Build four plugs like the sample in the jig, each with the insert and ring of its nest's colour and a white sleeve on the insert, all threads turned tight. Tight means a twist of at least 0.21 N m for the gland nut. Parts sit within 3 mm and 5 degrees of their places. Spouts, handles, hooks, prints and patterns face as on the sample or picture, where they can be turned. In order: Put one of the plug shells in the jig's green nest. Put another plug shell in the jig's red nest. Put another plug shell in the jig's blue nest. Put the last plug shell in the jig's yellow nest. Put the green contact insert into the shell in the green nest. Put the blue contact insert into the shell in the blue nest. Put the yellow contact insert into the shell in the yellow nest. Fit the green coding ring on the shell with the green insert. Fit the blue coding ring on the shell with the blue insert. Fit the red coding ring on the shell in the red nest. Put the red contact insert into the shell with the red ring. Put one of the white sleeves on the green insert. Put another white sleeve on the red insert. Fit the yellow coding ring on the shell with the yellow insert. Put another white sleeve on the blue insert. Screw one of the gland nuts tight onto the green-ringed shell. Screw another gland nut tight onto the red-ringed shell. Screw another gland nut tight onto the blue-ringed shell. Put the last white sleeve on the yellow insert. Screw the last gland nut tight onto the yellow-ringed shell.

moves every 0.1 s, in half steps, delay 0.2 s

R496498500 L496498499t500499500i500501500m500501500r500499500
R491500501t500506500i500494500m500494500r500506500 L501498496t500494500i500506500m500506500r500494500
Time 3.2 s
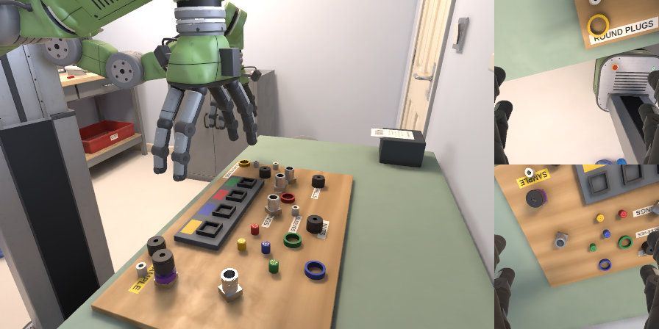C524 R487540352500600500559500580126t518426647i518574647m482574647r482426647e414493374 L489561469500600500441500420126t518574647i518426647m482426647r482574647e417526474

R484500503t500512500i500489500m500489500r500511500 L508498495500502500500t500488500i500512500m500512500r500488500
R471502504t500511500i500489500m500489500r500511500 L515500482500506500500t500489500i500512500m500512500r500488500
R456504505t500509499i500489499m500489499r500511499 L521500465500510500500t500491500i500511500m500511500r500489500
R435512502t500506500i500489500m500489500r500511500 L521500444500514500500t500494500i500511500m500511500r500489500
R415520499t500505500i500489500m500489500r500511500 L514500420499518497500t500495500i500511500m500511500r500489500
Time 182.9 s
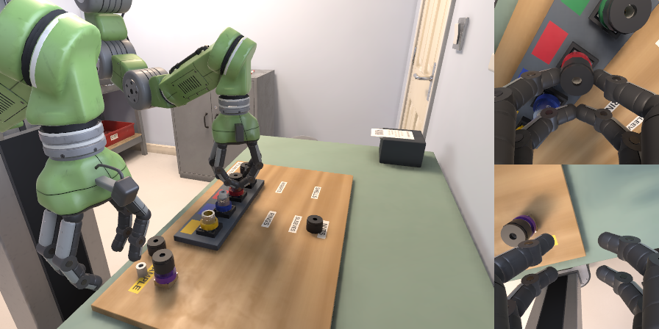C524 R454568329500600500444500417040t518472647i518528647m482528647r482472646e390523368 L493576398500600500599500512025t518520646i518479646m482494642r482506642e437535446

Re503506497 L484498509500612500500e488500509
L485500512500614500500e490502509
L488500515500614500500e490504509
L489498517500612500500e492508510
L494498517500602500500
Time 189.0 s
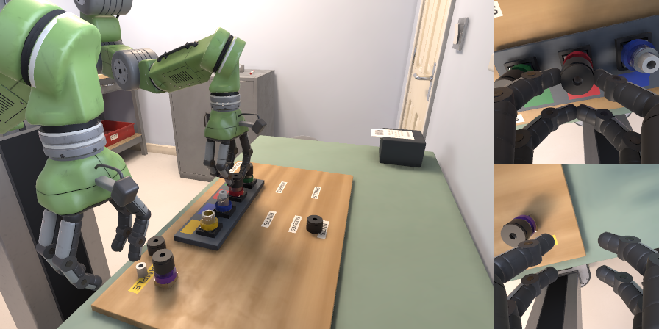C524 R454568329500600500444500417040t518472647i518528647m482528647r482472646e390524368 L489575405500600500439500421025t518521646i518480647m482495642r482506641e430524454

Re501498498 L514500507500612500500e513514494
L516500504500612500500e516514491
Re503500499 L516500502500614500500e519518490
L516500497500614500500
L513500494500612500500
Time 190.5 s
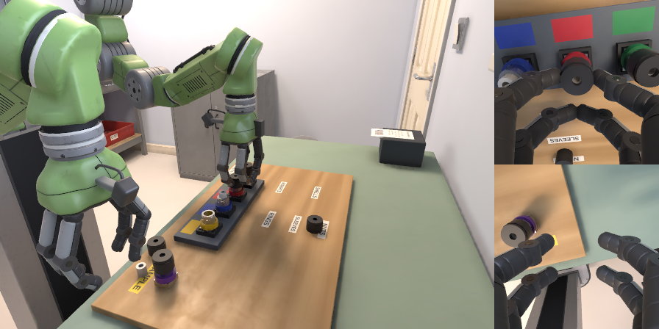C524 R454568329500600500444500417040t518472647i518528647m482528647r482472646e390525368 L496576400500600501557500582025t518520647i518479647m482495642r482506642e439534447

L482500496498614499500e490502503
L481500499498614499500e490504503
L482500502500612500500e490506505
L483500506500612500500e490502505
L484500509500612500500e489502507
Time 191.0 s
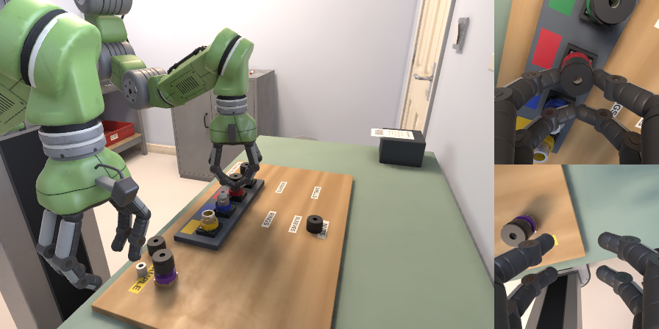C524 R454568329500600500444500417040t518472647i518528647m482528647r482472646e390525368 L492576398500600500600500491025t518520647i518479647m482495642r482506642e436535447

L485500512500614500500e488502509
L486500514500614500500e490508511
L489500517500612500500
L494500517500602500500
L497500514499582502500
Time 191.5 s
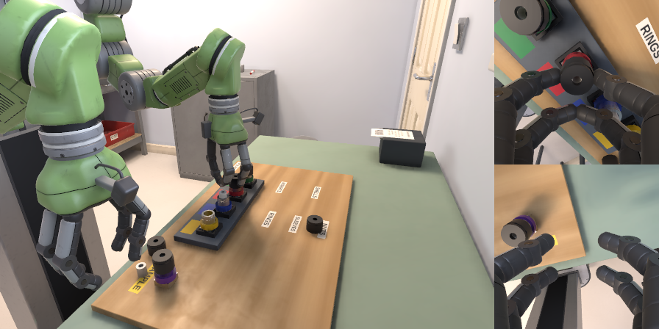C524 R454568329500600500444500417040t518472647i518528647m482528647r482472646e390524368 L488576400501600500542500409025t518520647i518479647m482495642r482506642e433536449

L498500510499554502500
L498500506500524500500
hold
hold
L499500502500498500500t500486495i500519493m500506497r500493497
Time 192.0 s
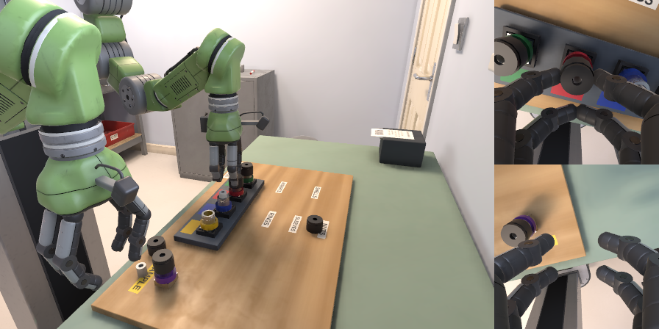C524 R454568329500600500444500417040t518472647i518528647m482528647r482472646e390525368 L488576403500600500491500400025t518520647i518479647m482495642r482506642e433539450

L500500500500496500500t500495499i500507498m500502499r500498499
L498500499500488500500t500501500i500499500m500499500r500501500
L499500497500478500500t500501500i500499500m500499500
L500500496500460500500t500502500i500499500m500498500r500502500
L501498492500438500500t500502500i500498500m500498500r500502500
L502498490500414500500t500505499i500495499m500492501r500508501
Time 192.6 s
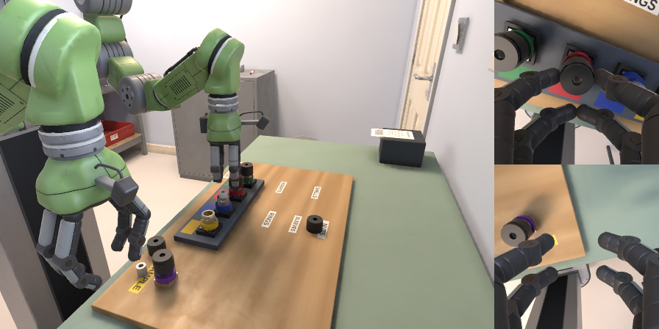C524 R454568329500600500444500417040t518472647i518528647m482528647r482472646e390525368 L488576402500600500500500400029t518522647i518477647m482493642r482508642e433538450

L505498487500398500500t500506499i500494499m500486503r500513503
L507498488500390500500t500503500i500497500m500485504r500514504
L510496489498388499500t500500501i500500501m500488503r500511503
L514498492498388499500r500507502
L516498497500388500500t500499500i500501500m500496501
